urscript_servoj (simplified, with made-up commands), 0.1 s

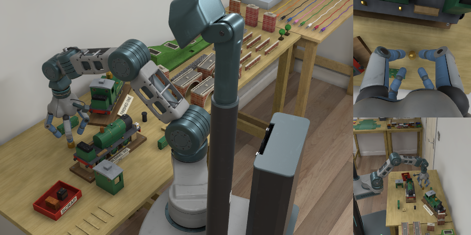R joints 65 -61 38 79 0 64 -41, 588 -186 66, 0 0 -100, 81 59 0, 52, tips 0 -35 158, 35 0 157, 0 36 157, -36 0 158. Torso joints 576. Base. Camera -258 888 1121, 30 -74 -60, -93 -37 -1
servoj([1.1431, -1.0670, 0.6547, 1.3763, 0.0009, 1.1143, -0.7087])
rq_move(172)
set_thumb([0.000, -0.035, 0.158])
set_index([0.035, 0.000, 0.157])
set_middle([0.000, 0.036, 0.157])
set_ring([-0.036, 0.000, 0.158])
set_torso([0.576])
set_base([0.000, 0.000, 0.0000])

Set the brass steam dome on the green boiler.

servoj([1.1442, -1.0716, 0.6622, 1.3836, 0.0032, 1.0922, -0.7078])
set_thumb([0.000, -0.036, 0.158])
set_index([0.035, 0.000, 0.158])
set_middle([0.000, 0.036, 0.158])
set_base([0.000, 0.000, -0.0003])
